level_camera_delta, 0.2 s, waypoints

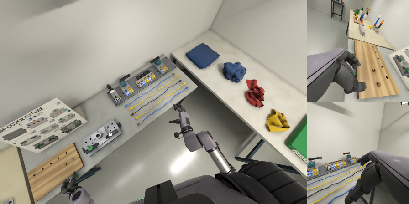R 133 675 176, -48 75 45, 32 -33 89, 96, tips 15 -12 123, 26 105 124, 5 106 125, -16 106 122, -40 102 103. L -561 830 -226, -46 59 67, 69 -24 68, 50, tips 15 -14 124, 23 -79 125, 5 -80 125, -11 -40 66, -27 -37 59. Base. Camera 1765, 0 93 36, 100 0 0

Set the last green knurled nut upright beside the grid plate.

R500500500 L495503492487512507501t500500500i500500500r500500500l500500499 B500500500
